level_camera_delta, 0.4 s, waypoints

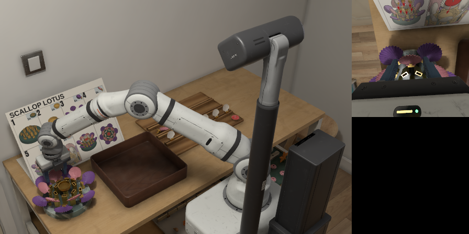R -451 1117 1166, -11 98 16, 78 -1 63, 59. Base. Camera 1205, 0 59 81, 100 0 0

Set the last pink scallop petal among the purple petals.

R534463534499500500484 B500500500
